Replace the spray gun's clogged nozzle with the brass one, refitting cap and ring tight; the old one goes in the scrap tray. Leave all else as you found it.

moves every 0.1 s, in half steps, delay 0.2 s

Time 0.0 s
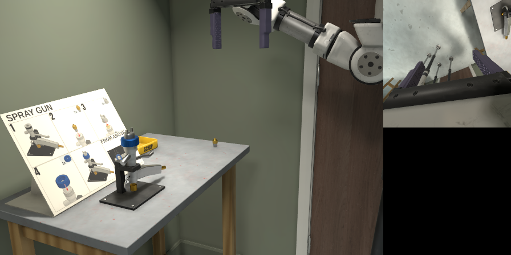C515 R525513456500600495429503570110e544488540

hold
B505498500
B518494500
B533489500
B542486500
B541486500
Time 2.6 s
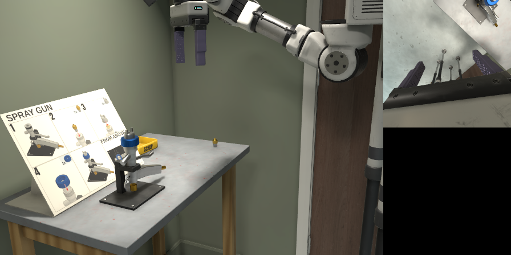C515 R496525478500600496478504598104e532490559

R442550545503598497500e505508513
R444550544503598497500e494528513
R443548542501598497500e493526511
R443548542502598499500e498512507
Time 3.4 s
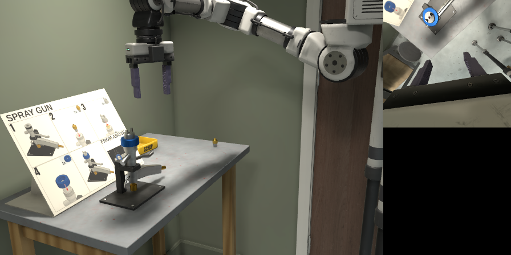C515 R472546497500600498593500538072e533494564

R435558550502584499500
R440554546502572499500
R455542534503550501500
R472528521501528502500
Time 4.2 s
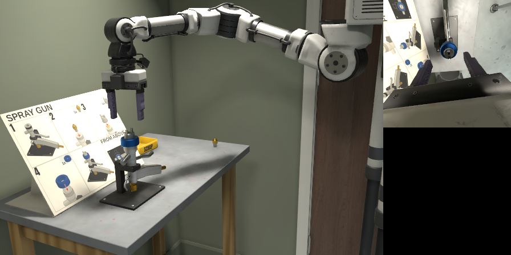C515 R455561510500600500594500465072e529500561

R502510499500506500500
R503524497500512500500
R502544495500520500500
R504556492500526500500
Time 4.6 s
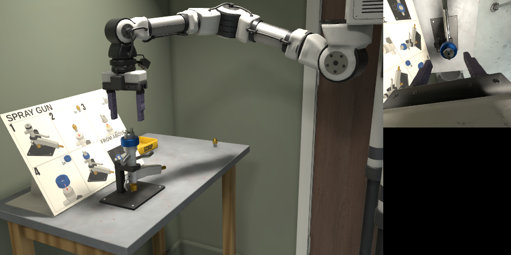C515 R455563510500600500592500461072e529500562

R502560495500520500500
R502554499
R500538500500502500500
R500522500
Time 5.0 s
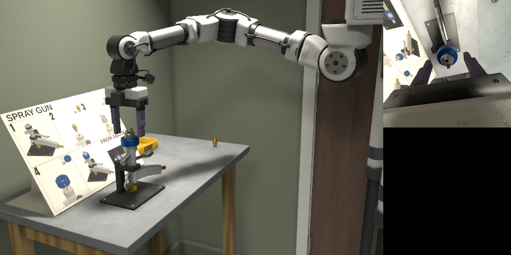C515 R456575509500600500586500449072e527505562

R500508500
hold
hold
R500498500500500500462
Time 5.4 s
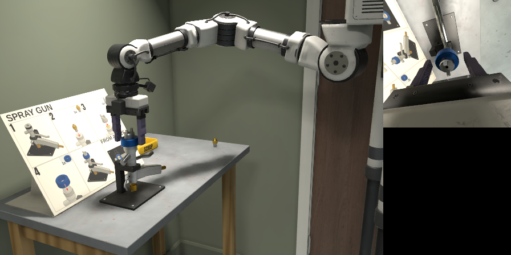C515 R456578509500600500586500449072e527506562

hold
hold
hold
hold
hold
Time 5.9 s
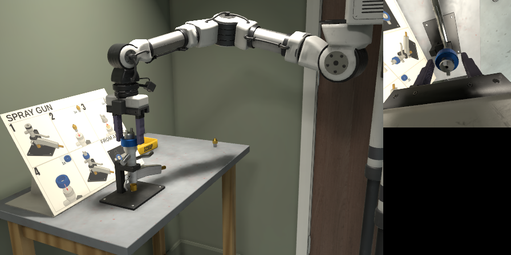C515 R456578509500600501586500449049e527506562

hold
hold
R500500500500456500500
R500500500500410500500
R500500500498386501500
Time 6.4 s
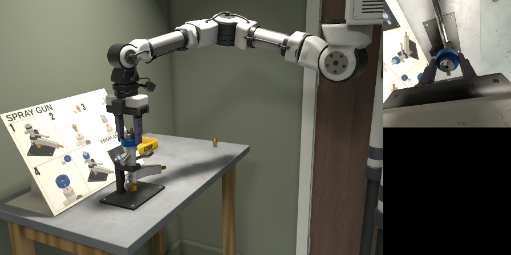C515 R456578509500600501591500458049e527506562

R500500500498386501500
R500500500500386500500
R500502500500386500500
R500502500500386500500
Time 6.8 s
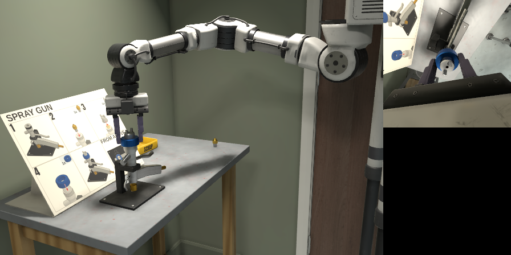C515 R456578509500600500593500536049e527510563

R500502500500386500500
R502502499500386500500
R502502499500386500500
R502502499500386500500
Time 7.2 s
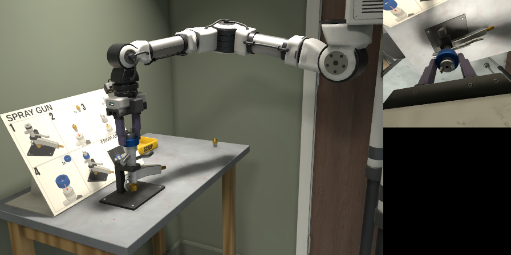C515 R456578509500600500538500593049e527512564

R500502500498386501500
R500502500498386501500
R500502500500386500500
R500502500500386500500
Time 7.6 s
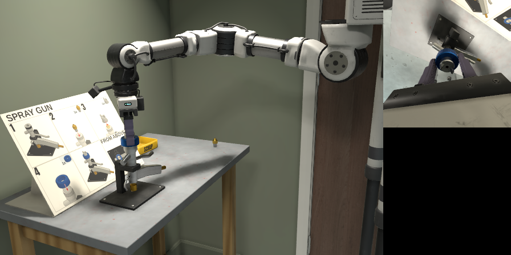C515 R456577509500600500459500591049e526515564

R500502500498386501500
R500502500498386501500
R500502500500386500500
R500502500500388500500
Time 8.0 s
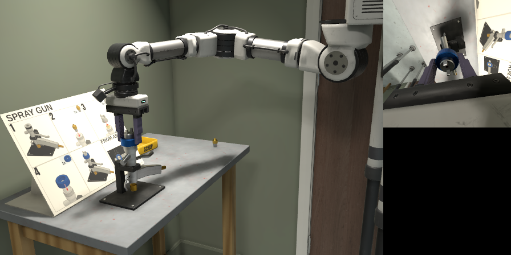C515 R456577509500600500406500533049e526517565

R500502500500388500500
R500502500500386500500
R500502500500386500500
R500502500500386500500
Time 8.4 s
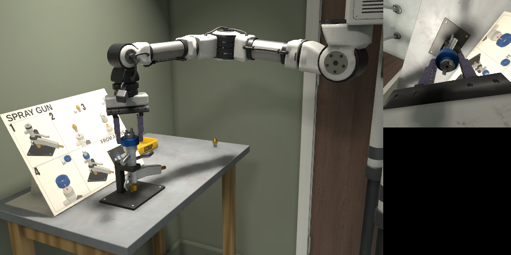C515 R456577509500600500411500455049e526518565

R500502500500386500500
R500502500500386500500
R500502500498386501500
R500502500498386501500
